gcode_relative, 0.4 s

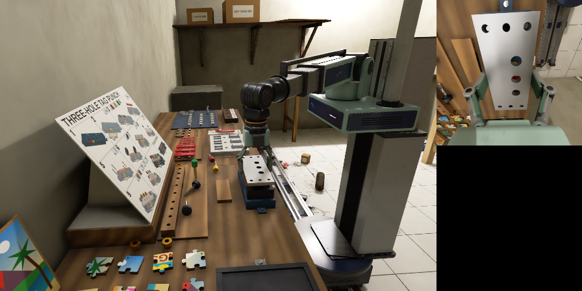R 510 387 79, 0 1 -100, -100 1 0, 76. Base. Camera 648 1079 443, -3 -93 -37, -100 5 -3

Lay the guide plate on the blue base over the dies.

G91 G1 X0.1 Y0.2 Z-4.0 A0.0 B0.0 C0.0 S64.8
